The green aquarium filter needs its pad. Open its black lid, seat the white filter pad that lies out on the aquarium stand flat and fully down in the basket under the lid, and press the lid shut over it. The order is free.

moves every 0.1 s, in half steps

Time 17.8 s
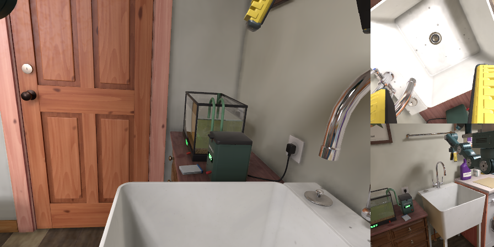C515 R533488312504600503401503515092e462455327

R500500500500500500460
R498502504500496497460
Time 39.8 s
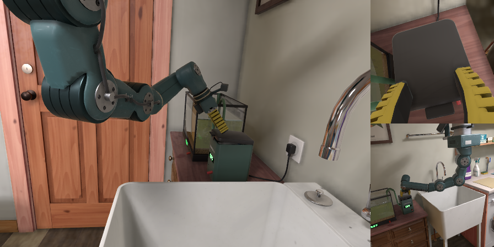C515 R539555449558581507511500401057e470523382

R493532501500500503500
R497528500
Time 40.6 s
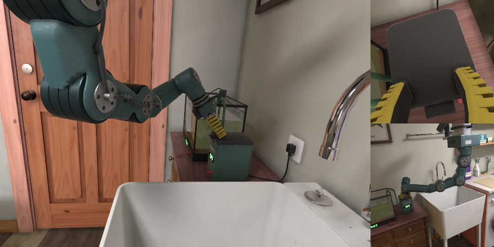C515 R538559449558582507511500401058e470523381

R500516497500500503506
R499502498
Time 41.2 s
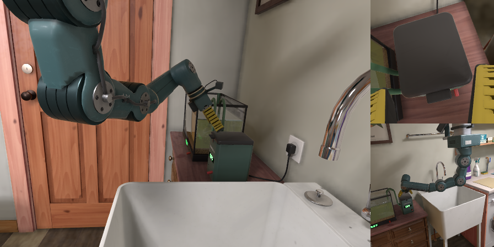C515 R532551449558581507511500401092e468522381

R433456492500500494500
R433460492500500494500
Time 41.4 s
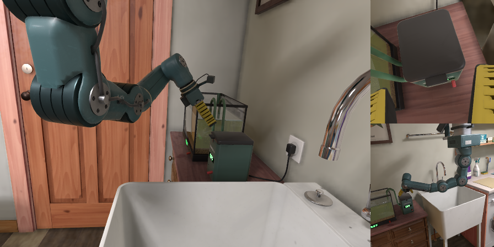C515 R525546448560580507512500401092e464523379

R442468494
R462476496500502497500
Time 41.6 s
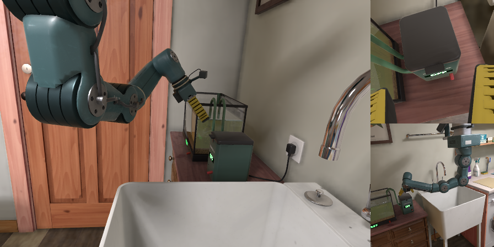C515 R519543447561579507511501401092e462523378

R476486497
R489494499
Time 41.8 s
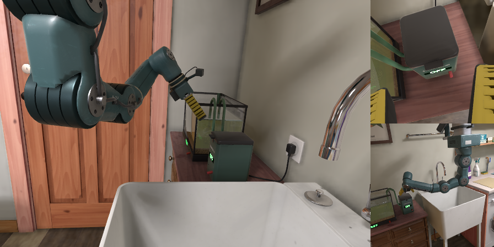C515 R517542447561579507511501401092e460523377

hold
hold
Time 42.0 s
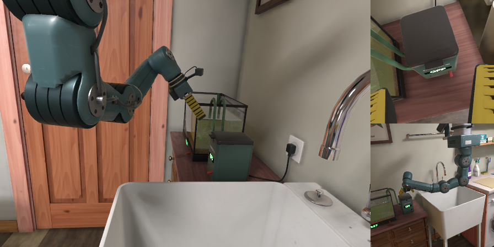C515 R517542447561579507511500401092e460523377

hold
hold
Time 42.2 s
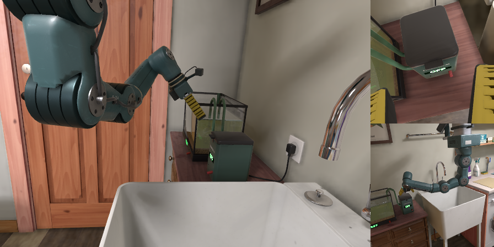C515 R517542447561579507511500401092e460523377

hold
hold
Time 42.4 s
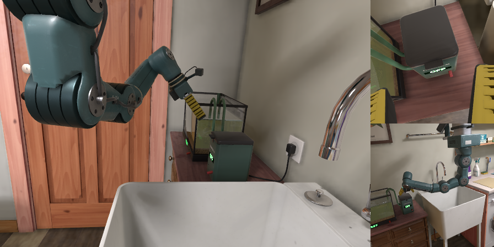C515 R517542447561579507511500401092e460523378

hold
hold
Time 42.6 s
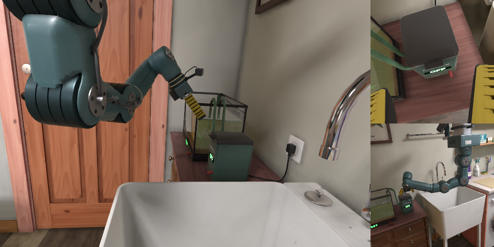C515 R517542447561579507511500401092e460523378

done
